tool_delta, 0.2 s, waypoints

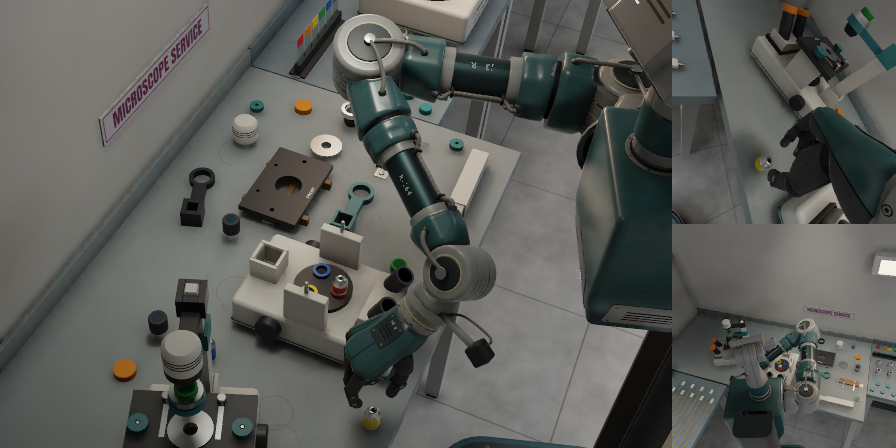R 106 1112 717, 0 100 0, -93 0 -37, 20, tips 15 22 125, 15 72 126, 7 43 74, -10 40 66, -22 39 60. Base. Camera 1186, 4 73 68, 100 -5 0

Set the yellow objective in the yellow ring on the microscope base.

R501500507500500500501t500501500i500500500m500500499r500500500l501501500 B500500500
